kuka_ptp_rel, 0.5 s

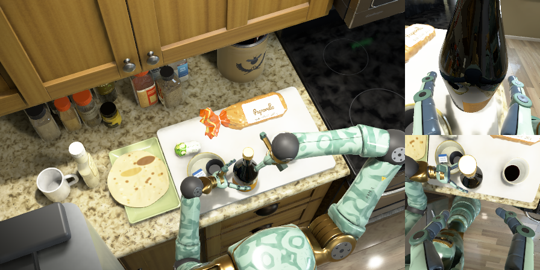R joints 155 45 -108 127 127 -80 152, 275 -91 276, 25 8 -97, 23 -97 -2, 56, tips 0 -34 96, 0 34 96. L joints 22 7 -18 120 68 -85 53, 339 -52 89, 8 -92 -38, -100 -9 0, 83, tips 0 50 96, 0 -49 97. Torso joints 398. Camera -185 226 1477, 44 -14 -89, -34 -94 -2

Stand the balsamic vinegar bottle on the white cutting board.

R: PTP_REL {A1 0.16, A2 0.25, A3 0.06, A4 0.12, A5 0.05, A6 -0.03, A7 -0.04}
R: GRIP(56.5)
L: PTP_REL {A1 3.33, A2 6.45, A3 9.52, A4 5.43, A5 11.27, A6 -6.32, A7 5.60}
